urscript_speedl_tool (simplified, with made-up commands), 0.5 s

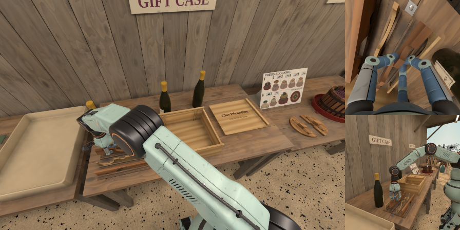R -343 687 355, 0 100 1, -24 -1 97, 6, tips 0 -18 146, 2 5 144, -8 5 143. Base. Camera 1563, 0 75 66, 100 0 0

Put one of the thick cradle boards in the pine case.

speedl(in_tool([-0.096, -0.016, -0.163, -0.03, -0.03, -0.61]), a=5)
rq_move(226)
set_thumb([0.000, 0.000, 0.000])
set_index([0.001, 0.000, 0.002])
set_middle([0.000, 0.000, 0.000])
set_base([0.000, 0.000, 0.000])
